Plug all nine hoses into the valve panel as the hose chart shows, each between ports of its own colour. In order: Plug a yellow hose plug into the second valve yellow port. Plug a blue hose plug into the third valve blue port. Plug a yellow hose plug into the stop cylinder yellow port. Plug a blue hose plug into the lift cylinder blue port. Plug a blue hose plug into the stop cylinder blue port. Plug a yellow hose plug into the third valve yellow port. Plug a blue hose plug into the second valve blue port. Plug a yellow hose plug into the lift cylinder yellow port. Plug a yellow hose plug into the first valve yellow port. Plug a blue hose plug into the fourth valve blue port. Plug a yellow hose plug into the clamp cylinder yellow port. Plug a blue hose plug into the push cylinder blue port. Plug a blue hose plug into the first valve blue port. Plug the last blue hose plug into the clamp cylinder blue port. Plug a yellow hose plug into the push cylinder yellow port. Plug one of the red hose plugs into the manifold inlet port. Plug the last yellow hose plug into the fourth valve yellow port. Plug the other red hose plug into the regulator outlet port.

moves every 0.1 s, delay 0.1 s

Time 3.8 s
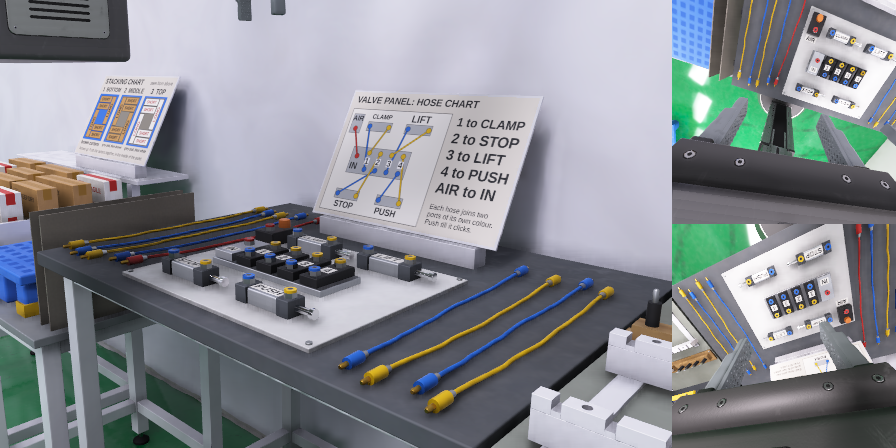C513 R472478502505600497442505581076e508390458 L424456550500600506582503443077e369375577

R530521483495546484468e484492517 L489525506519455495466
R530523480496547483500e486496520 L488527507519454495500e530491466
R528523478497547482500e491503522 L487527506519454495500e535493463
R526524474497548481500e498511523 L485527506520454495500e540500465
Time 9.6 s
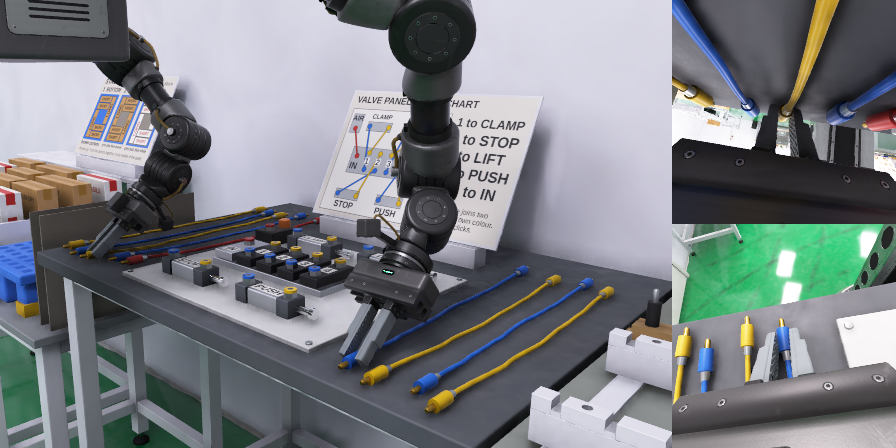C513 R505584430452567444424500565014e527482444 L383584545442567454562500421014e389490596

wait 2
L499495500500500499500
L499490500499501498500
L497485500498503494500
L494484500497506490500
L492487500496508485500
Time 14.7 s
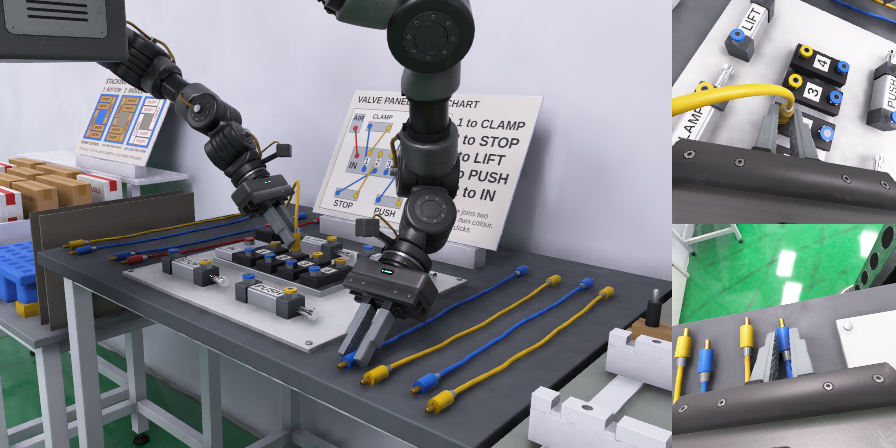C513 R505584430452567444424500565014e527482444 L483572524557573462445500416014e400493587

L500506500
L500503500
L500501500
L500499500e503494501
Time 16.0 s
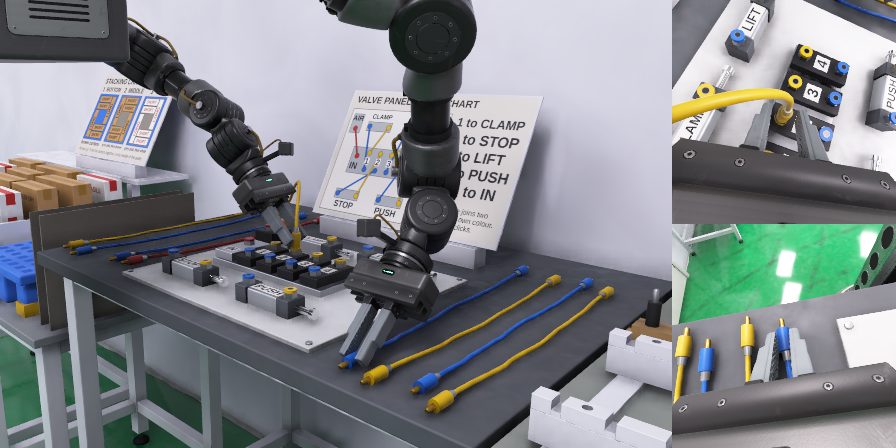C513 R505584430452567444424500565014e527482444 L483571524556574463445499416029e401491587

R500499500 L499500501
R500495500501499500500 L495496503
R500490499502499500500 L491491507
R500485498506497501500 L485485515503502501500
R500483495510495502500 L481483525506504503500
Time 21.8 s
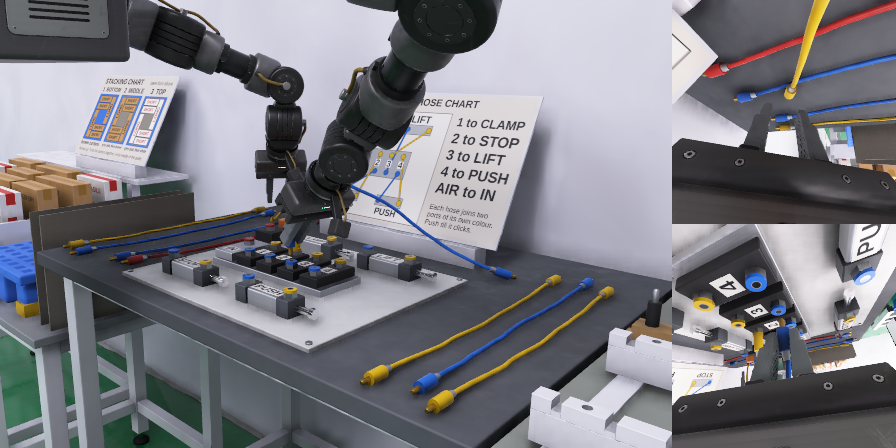C513 R481565504460575553420500440014e529476419 L467570613489586550402500480029e422482568

hold
Le489509509
Le487512510
Le485514511
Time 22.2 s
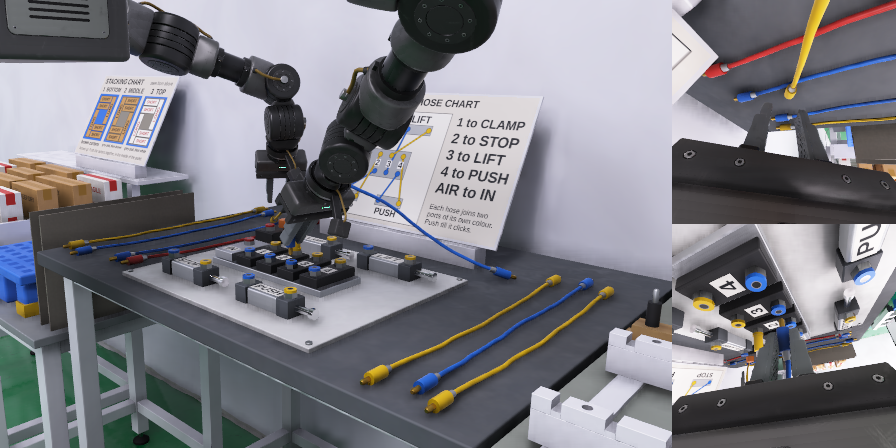C513 R481565504460575553420500440014e529476419 L467570613489586550402499480029e419485571

Le486514508
R500500500 L499501501e486515506
R500503500501500500500 L498505501501499499500
R500506500 L496510503502499500500
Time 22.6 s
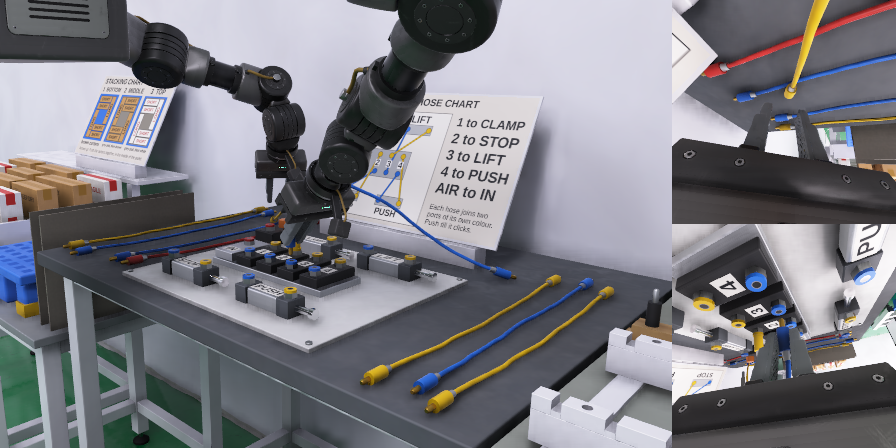C513 R481565504460575553420500440014e529476419 L467570613489586550402499480029e413490574

R501508500 L495518504503498500500
R501507501 L495523506503498500500
R500507500 L495523507
R499506500 L496520508501499500500
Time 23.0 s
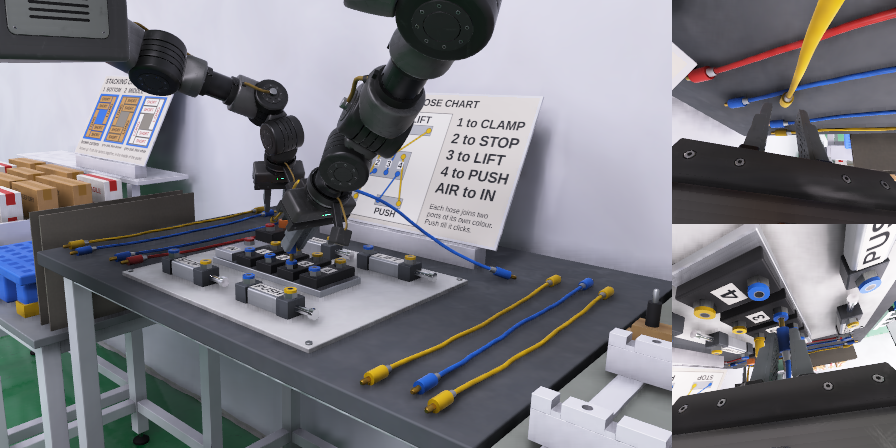C513 R482568504460574554420500440014e528478419 L465577615488584553403500477029e412494573

L498515506
L499510504
hold
L500502501
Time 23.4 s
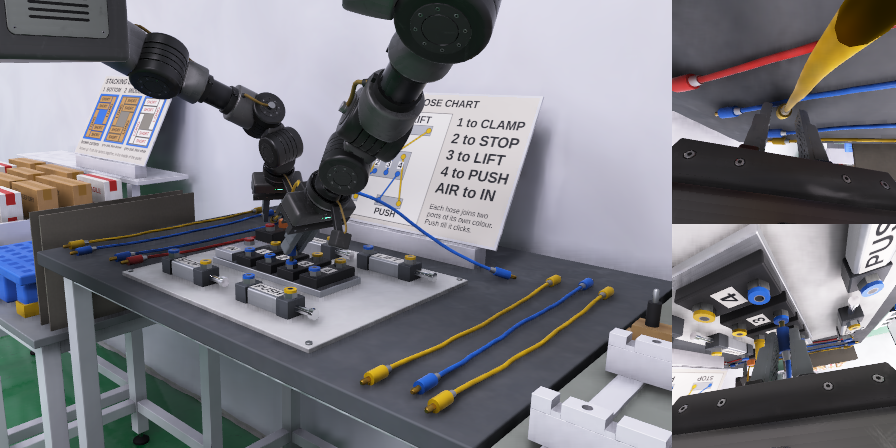C513 R482569504460574554420501440014e528479420 L464583617487584553403500477029e414495569

hold
hold
hold
hold
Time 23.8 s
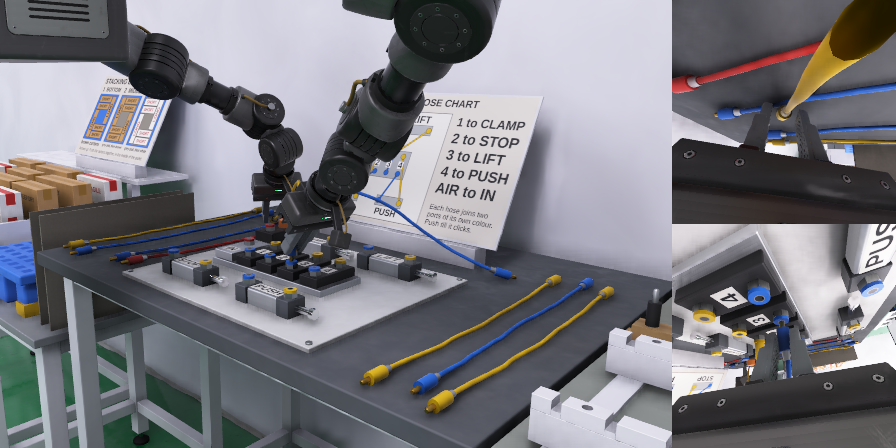C513 R482569504460574554420501440014e528479420 L464583617488584553403500477029e414495569

R500505500 L500500500500500500470
R500509500
R500511500
R500511500
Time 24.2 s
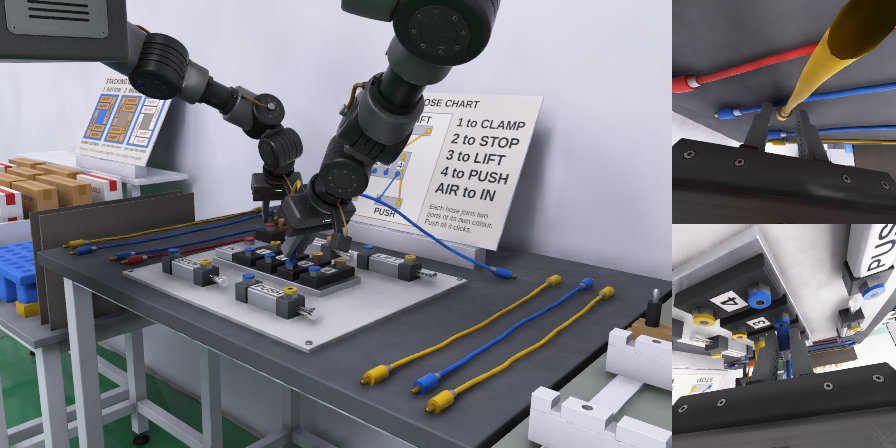C513 R482570504460574554420501440014e528480420 L464583617488584553403500477022e414495569

R500512500
R500513500
hold
hold
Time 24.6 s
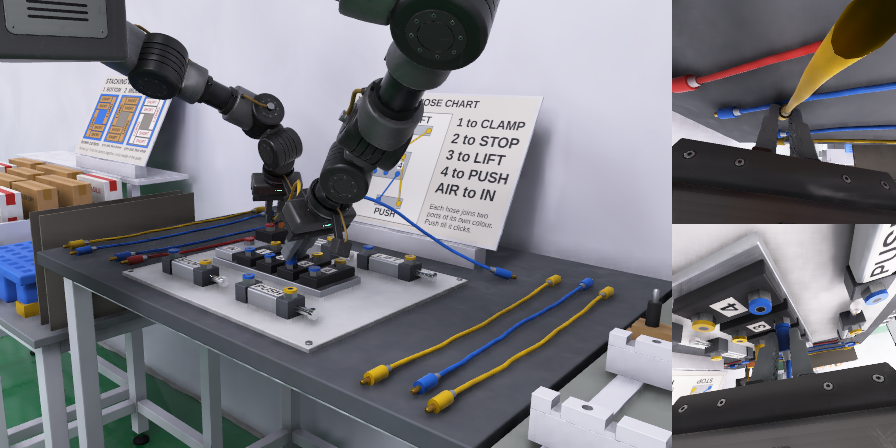C513 R482571504459573555420501440014e527481420 L464583617488584553403500477014e414495569

R500506500
R500503500
R500501500
R500499500
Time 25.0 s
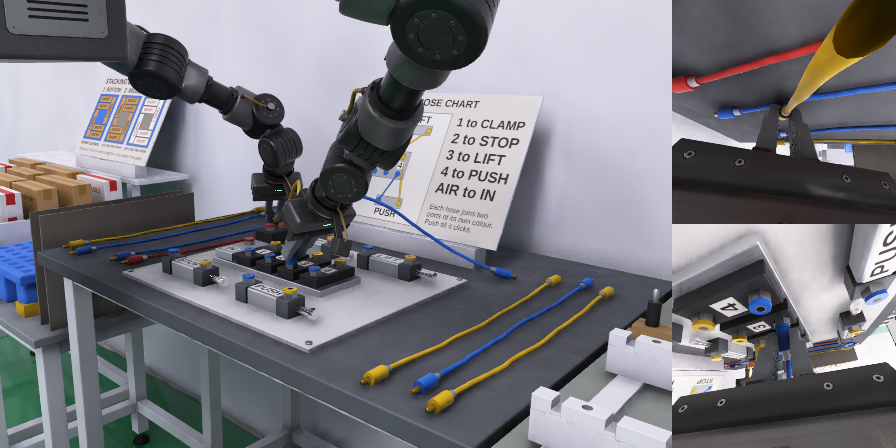C513 R482571504460573555420501440014e527481420 L464583617487584553403500477014e414495569

R500498500
hold
hold
hold
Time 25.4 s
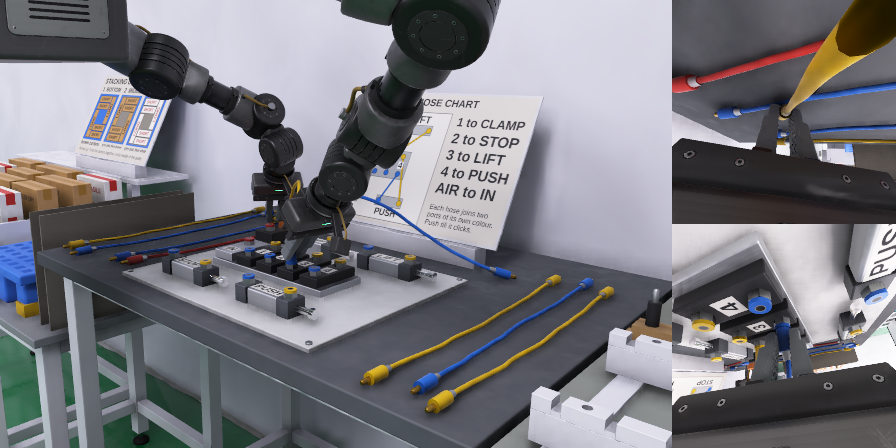C513 R482571504460574554420500440014e528481420 L464583617487584553403500477014e414495569

hold
hold
hold
R500498500500500500515
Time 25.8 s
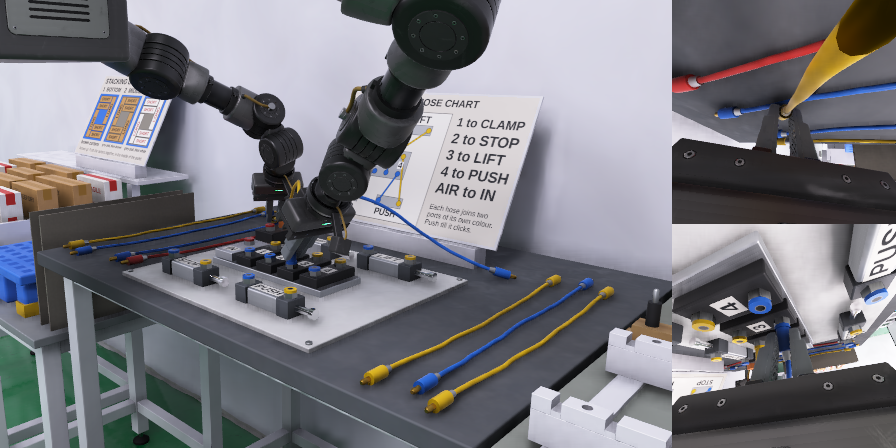C513 R482571504460574554420500440014e528481420 L464583617487584553403500477014e414495569

hold
hold
hold
R501498497 L500498499499500499500
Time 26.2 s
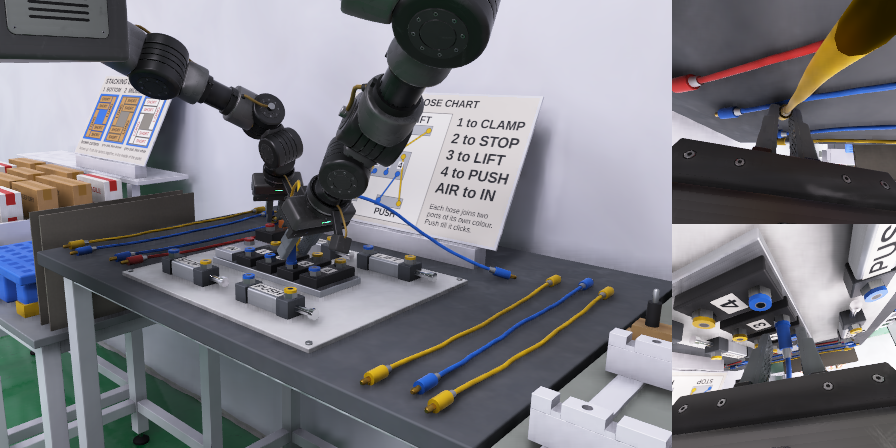C513 R482571504460574554420500440029e528480420 L464583617488584553403500477014e414495569

R504494494 L500495496499500498500
R512489491500499498500 L501490489497498495500
R521484489499496495500e505479491 L500488478494496491500
R531485491497492490500e507475498 L499487467490495486500
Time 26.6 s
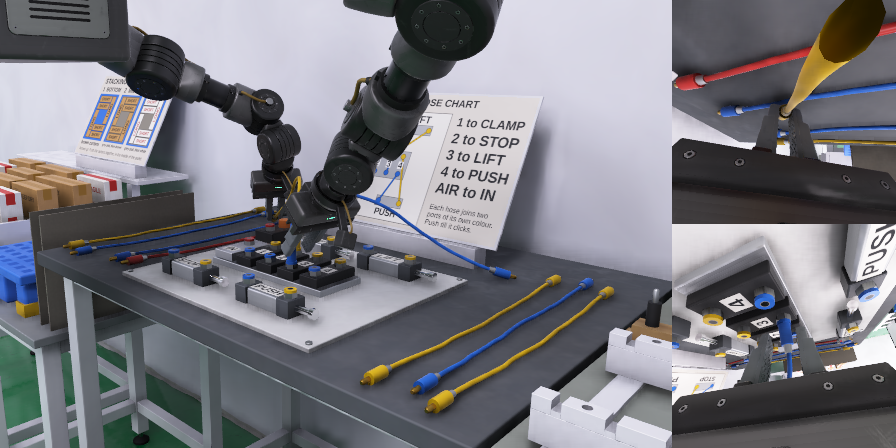C513 R485568501461575553420501439029e528478418 L465580614491586551403504476014e411496573

R539491495496489485500e508474508 L497490458488494481500
R546497499495487481500 L495490451486492479500
R549500502494485478500 L493489446485491478500
R551500503493484477500 L492486441483490478500
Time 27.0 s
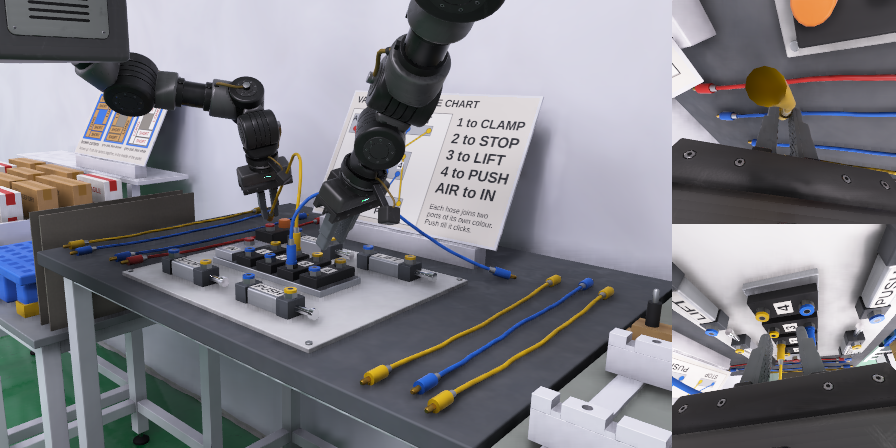C513 R500565499470584544432513428029e531469419 L464576598509593537409523465014e396504580

R552501503492483477500 L490482436483489478500e464527497
R553501504491483477500 L489480431482489480500e472508510
R553501505491483476500 L487480427481488483500e479495518
R554501507491483476500 L485483424478488486500e485491518
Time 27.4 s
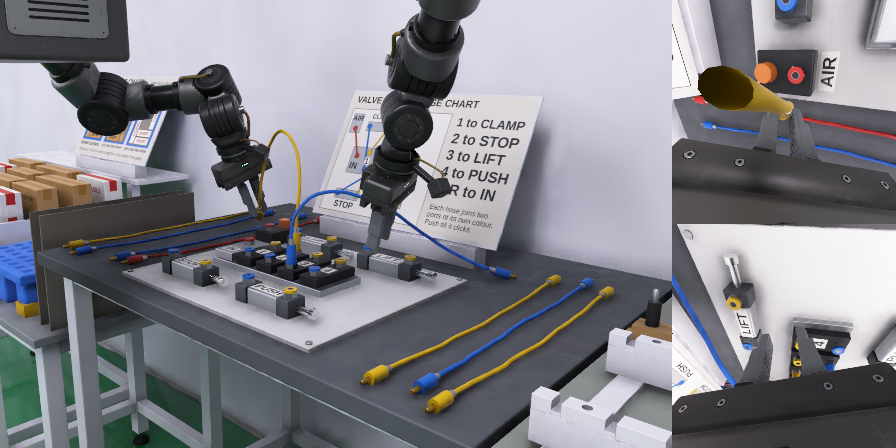C513 R520565500488595530455522414029e533462429 L460569574532593520424537447014e382514581

R554501508491484476500 L485486422477488488500e491491514
R554502511491484476500 L485489421477488489500e495492511
R553502514490483476500e495503534 L485493420477488491500e499494506
R552504517490483476500e493507536 L485495422477488492500e496507495
